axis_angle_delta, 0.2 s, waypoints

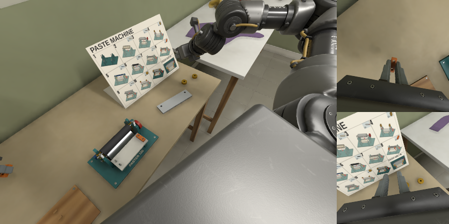R 558 -441 998, 74 -6 -67, -9 -100 0, 24. L 514 301 903, 16 -8 -98, -48 -88 -1, 13. Base. Camera 108 -43 1392, 47 -35 -81, -59 -80 0

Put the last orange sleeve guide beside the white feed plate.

right position: 0.0 0.0 0.0
left position: -2.6 -4.5 2.0; rotation: -0.02 0.07 1.00 7.5; gripper: 0.0
base: 0.0 0.0 0.0
